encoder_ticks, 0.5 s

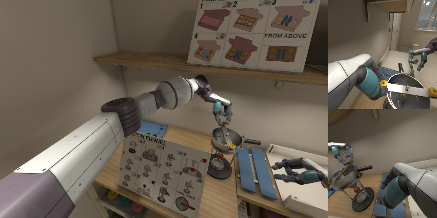R joints 57 100 -80 119 17 1 125, 518 -446 175, 27 71 -65, 93 -36 0, 10, tips 21 37 153, 23 80 154, 8 54 93. L joints 92 2 -79 49 119 -68 -21, 736 -260 267, -49 -18 -85, -34 94 -1, 10, tips 22 -36 153, 24 -77 155, 9 -55 79. Torso joints 553. Base. Camera 138 9 696, 85 9 -52, 10 -99 0
2701,3181,1136,3404,2239,2058,3468,10,21,37,153,23,80,154,8,54,93,3090,2070,1144,2611,3398,1270,1814,10,22,-36,153,24,-77,155,9,-55,79,553,0,0,2048

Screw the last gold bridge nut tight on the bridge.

2703,3181,1134,3403,2239,2059,3468,10,21,36,153,23,80,154,8,54,93,3091,2051,1150,2575,3406,1238,1780,0,22,-46,151,25,-67,152,9,-55,79,553,0,0,2048
